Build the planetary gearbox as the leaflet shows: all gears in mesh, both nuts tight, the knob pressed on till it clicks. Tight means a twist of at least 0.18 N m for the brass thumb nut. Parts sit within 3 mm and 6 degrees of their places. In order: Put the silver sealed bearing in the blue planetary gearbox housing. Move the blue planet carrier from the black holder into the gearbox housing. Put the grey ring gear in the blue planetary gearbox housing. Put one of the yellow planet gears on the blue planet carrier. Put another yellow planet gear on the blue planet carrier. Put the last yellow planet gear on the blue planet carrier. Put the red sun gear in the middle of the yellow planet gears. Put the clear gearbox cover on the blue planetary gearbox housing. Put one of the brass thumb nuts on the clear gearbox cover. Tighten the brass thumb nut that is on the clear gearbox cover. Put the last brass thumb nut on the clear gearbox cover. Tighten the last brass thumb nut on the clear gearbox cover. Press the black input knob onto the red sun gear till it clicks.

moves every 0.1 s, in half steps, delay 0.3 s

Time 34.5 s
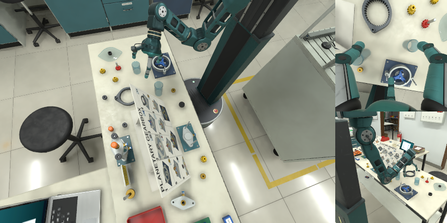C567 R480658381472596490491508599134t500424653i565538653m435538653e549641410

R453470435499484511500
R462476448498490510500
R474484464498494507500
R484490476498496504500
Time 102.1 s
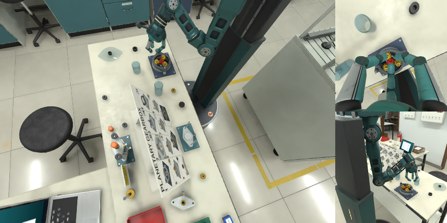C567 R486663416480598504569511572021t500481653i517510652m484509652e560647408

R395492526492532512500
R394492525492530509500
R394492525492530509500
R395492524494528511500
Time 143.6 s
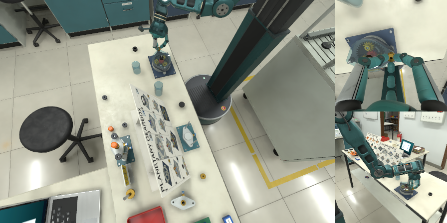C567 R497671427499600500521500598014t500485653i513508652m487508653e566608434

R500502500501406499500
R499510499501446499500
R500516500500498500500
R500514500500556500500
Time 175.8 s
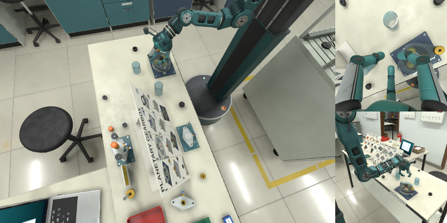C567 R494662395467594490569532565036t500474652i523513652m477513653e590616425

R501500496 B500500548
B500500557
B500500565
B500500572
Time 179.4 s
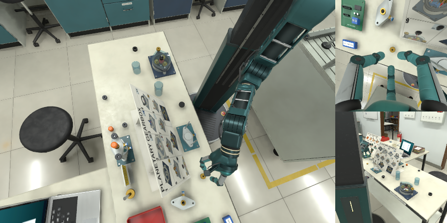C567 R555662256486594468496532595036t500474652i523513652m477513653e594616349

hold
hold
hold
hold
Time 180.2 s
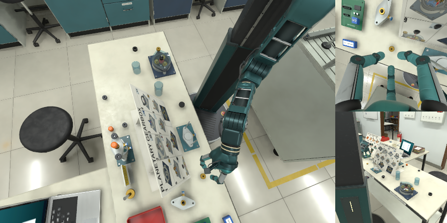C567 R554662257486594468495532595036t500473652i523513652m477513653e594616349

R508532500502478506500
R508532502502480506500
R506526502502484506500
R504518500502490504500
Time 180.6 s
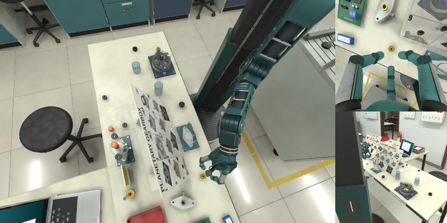C567 R556668256486594467483530594039t500472652i524514652m476514653e594616349

R502510498
R502504498500498500500
hold
hold
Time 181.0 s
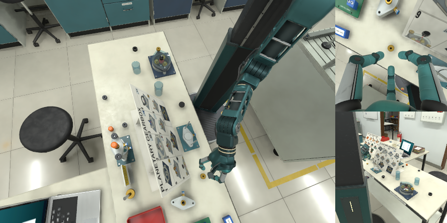C567 R557672257486594467475528592039t500472652i524514652m476514653e593616348

hold
R498504498502500498500
R496512492506502496500
R494518488510502494500
R493524484516502493500
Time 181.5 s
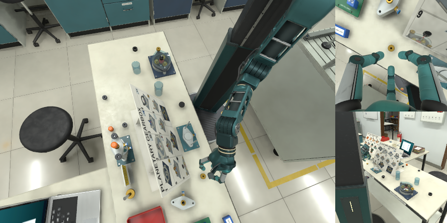C567 R557672257486593467474529592039t500472652i524514652m476514653e593616348

R491528480522504491500
R491532478526504489500
R493536478526504487500
R493538480526504487500
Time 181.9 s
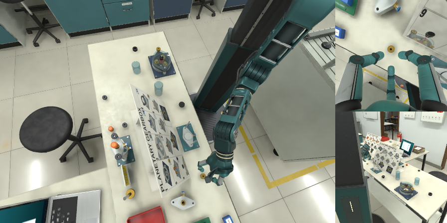C567 R556677254490597476477521595039t500472652i524514652m476514653e589614339

R495542484520504491500
R496542490514502494500
R498534498
R500522500
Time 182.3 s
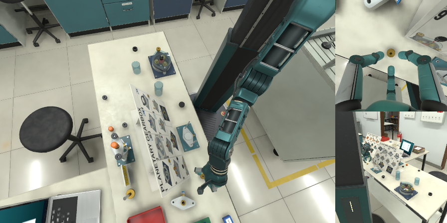C567 R554685250499600495481505598039t500472652i524514652m476514653e581606324

R500512502
hold
R500500500
hold
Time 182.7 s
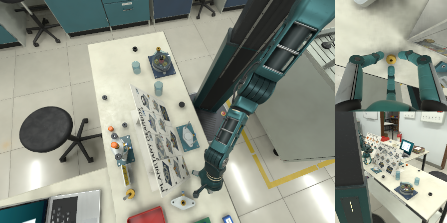C567 R554691249500600500482501598039t500472652i524514652m476514653e578602318

Rt500502500i498499500m503498500
Rt500508500i493496500m505497500
Rt500510500i491495500
Rt500505500i496498500m505497500
Rt500504500i496498500m505497500
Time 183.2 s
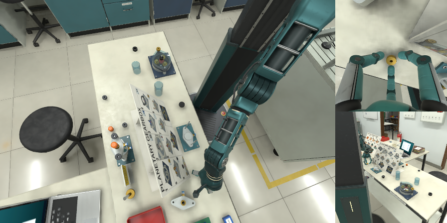C567 R554691249500600499482501598034t500475652i522513652m478512653e578602318

Rt500503499i495497498m505497498
Rt500508496i489494494m511494494
Rt500511495i486492492m514492492
R500498500t500510495
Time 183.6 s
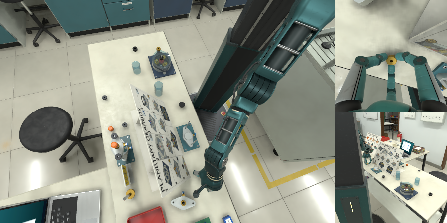C567 R554691250500600499482501598023t500481653i517510653m482510653e578602318

R500490500
R502480502
R509470520496496502500
R519466541490492506500
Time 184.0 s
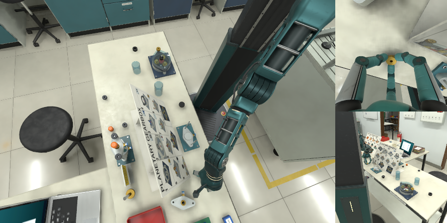C567 R554691249500600499482501598021t500482652i516509652m483510652e578603319

R532474571482488509500t500510495m514492492
R543482590476484511500t500512494i485491491m516491491
R549492604474480513500t500513494i483490490m517490490
R546498606473478515500t500514493i482489489m518489489
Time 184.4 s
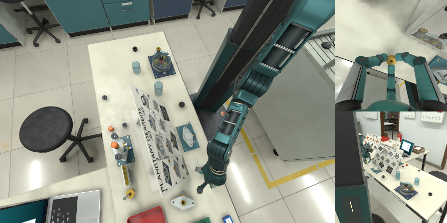C567 R557684257497600492477507597020t500482652i516509652m483510652e586612335

R540500607482478513500
R530500609492482512500
R512498610500486508500
R496496610504492506500
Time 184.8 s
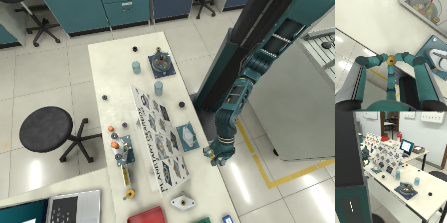C567 R566683278490596474461520590020t500483651i516509652m484510652e602617362

R474492605506502506500
R457490601508510506500
R439490594510514506500
R429490586510518506500
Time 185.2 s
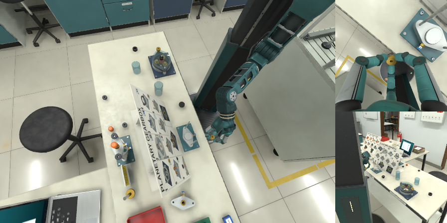C567 R566682301486595474455518588020t500483651i516509652m484510652e615615373

R423490583510520506500
R421488583510520506500
R425486588510520504500
R431486592510520504500
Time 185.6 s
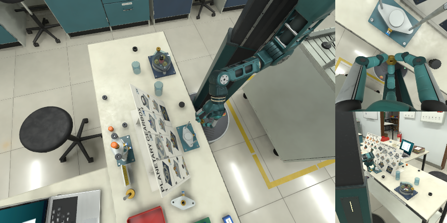C567 R553679319479596480465511593020t500483651i516509652m484510652e620615368

R441486596510520504500
R449488600510520504500
R456488605510520502500
R462488609510520502500
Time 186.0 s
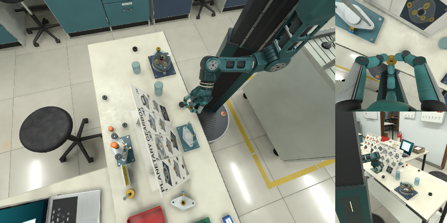C567 R539676338474596489478506597020t500483651i516509652m484509652e615616361

R458488609510518500500
R452490604510516496500
R443490600508514488500
R437492598505512478500
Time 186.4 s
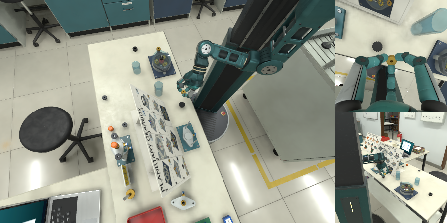C567 R530674360472596497491500600020t500483651i516509652m484509652e608617359

R431492596501508472500
R433492594499506470500
R441490582497504474500
R452490566497504480500
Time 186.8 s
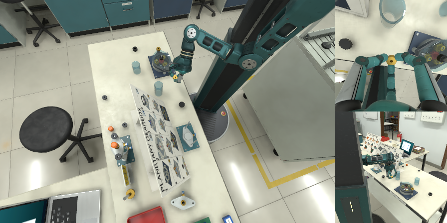C567 R518673380484599502498498600020t500483651i516509652m484509652e586616368

R466494545496504488500
R479496527
R492498512t500511495i484490491m515491492
Rt500509496i487492493m512493494
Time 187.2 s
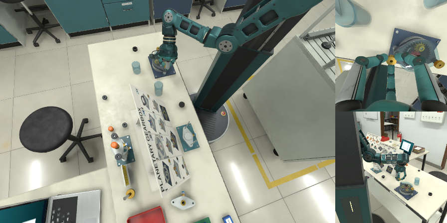C567 R508671394500600499501501600020t500483651i516509652m484509652e566608381

R500500500i487492493
Ri487492493
Ri487492493
hold
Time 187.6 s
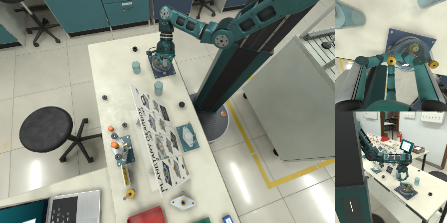C567 R507671396500600499501501600020t500482651i516509652m483510652e565606382

hold
R502500498
R504504498
R504510498
R502514500
R500516500
R500514500
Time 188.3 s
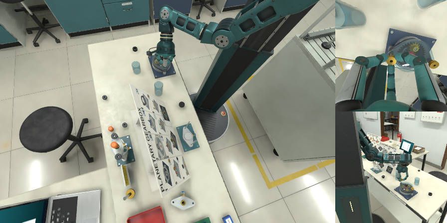C567 R507671396500600499501501600020t500483651i516509652m483510652e565607382

R500508500
hold
Rt500510495i486491492m513493493
R500502500t500509496i487492493m512494494
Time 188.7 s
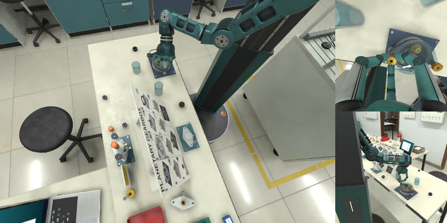C567 R507674396500600499501501600020t500482651i516509652m483510652e565606382

R500502500500508498500
R500502500500546498500t500510495i486491492m513493493
R500502500500588500500t500512494i484490491m515492492
R502502500500612500500t500513494i483489490m517491491
R502502500500618500500t500514493i482489489m518490490
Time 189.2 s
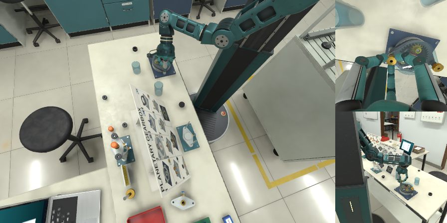C567 R507675396500600500506500600020t500482651i516509652m483510652e566607381

R502502500500618500500i482489489m518490490
R502502500502616500500i482489489
R502502500502612500500
R502502498500606500500
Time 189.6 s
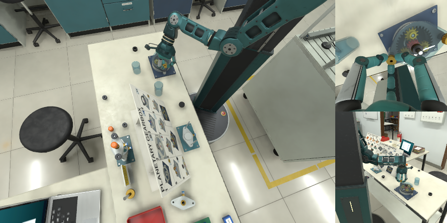C567 R507675396501600499575500567020t500483651i516509651m484509652e578613374

R502500498500574502500
hold
R500502498502508502500
Rt500512494i483489490m516491491
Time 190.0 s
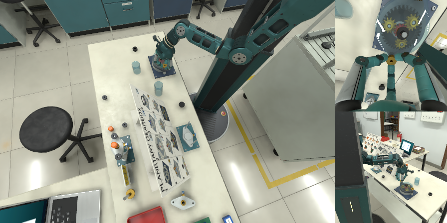C567 R507675396501600499600499496020t500483651i516509651m484509652e585616369

R502500498t500509496i486491493m513493494
Ri487492493m512494494
Rt500508496i489493494m510495495
R500500498498500498500t500503499i495497498m504498498
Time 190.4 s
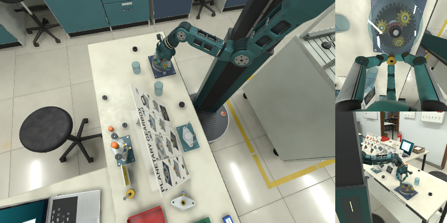C567 R507675396499600500599501489020t500483651i516509651m484509652e586616368

R502500498t500500499i499500500m500500499
Rt500499500i501500500m499500500
R502498498t500499500i501501500m499501500
R500492500t500498500i502501499m498501500
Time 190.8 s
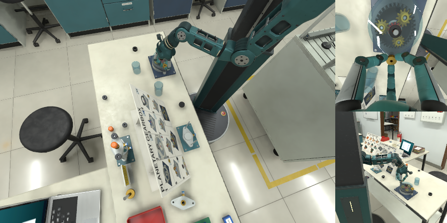C567 R507674396500600499599500489022t500482652i517510652m483510652e585616368

R500486500t500497499i503502499m496502500
R498482502t500497499
R498482502500498500500t500497500i502501500
R498486502500464500500t500497501i502501501m498501501
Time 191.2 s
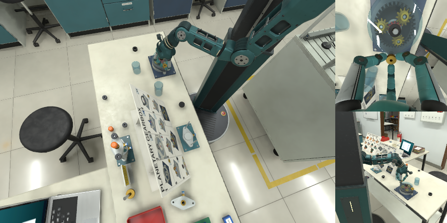C567 R507674396500600499599499489026t500479652i519511652m481511652e585616368

R500494502500422500500
R498498502500396500500
R498500502500386502500t500499501
R498500502500384502500
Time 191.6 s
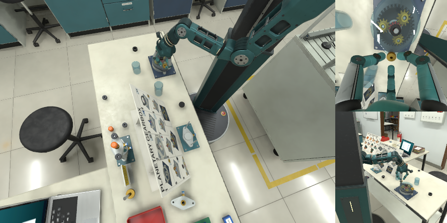C567 R507671396501600499600499506033t500475652i522512652m478513652e584615370

R498500502498384500500
R498498500498384500500
R500498500498384500500
R500500500500416500500
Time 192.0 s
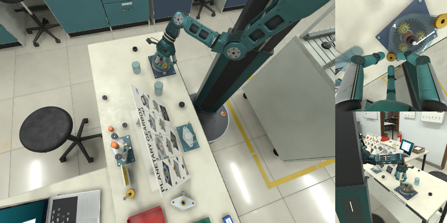C567 R507671396500600500564500576035t500474653i522513652m478513653e574611377

R500500500500462498500
R500500500500492498500
hold
Rt500502500m501499500
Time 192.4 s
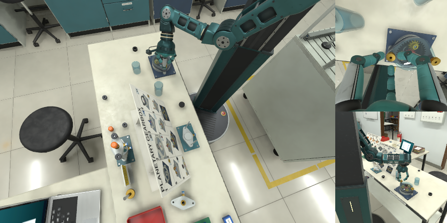C567 R507671396499600500502500600035t500474653i522513652m478513653e565607382

Rt500507500i495497500m506496500
R500500500t500506500i491495500m505497500
Rt500506500i494497500m505497500
Rt500505500i496498500m505497500
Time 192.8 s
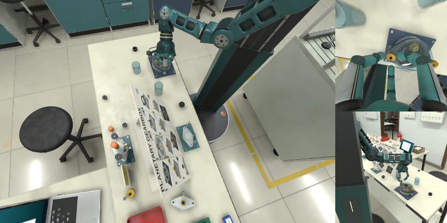C567 R507670396500600500501500600034t500475653i522513652m478513653e564606382

Rt500505498i495497497m507496497
Rt500501500i499500500m501499500
Rt500505498i494497498m506496497
Rt500513493i485491491m516491490
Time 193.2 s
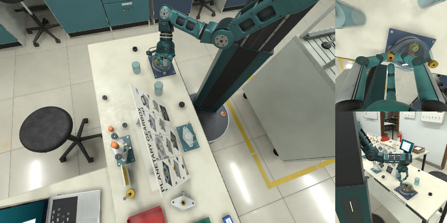C567 R507670396500600500501500600018t500483653i515509652m485509653e564606382

Rt500500501i500500501m499500501
Rt500495503
R500506500
R500516500500502500500
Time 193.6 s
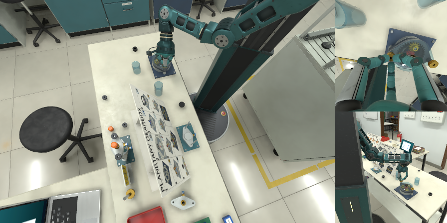C567 R507670396500600500501500600000t500491649i507504648m494504648e564606382

R500516500500534500500
R500512500500578500500
R500510498500606500500
R500510498500616500500m498501502
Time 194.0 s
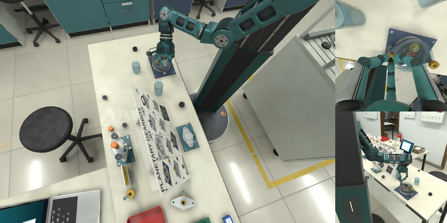C567 R507672396501600500503500600012t500485653i512507652m488507651e565607382

R500510498500618500500
R500510498500618500500m497502503
R498510496502614502500
R498510496502610502500
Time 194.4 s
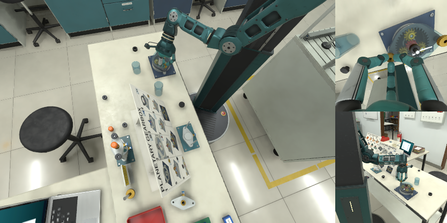C567 R507672396501600500570500571012t500485653i513507652m488507651e577613375

R496504498500586502500m496502503
R496496498500544502500
R496492498502490500500m495503503
R500494498502436500500
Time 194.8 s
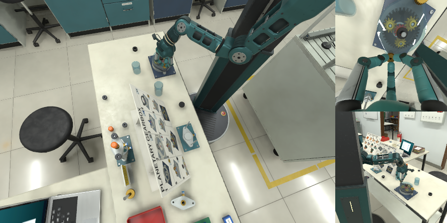C567 R508672396501600499600499501012t500485653i513507652m489507651e584615369

R500496500500402502500m501500499
R500498502498388502500m502499498
R500498502500384502500m502499498
R498500502500382500500m501499499
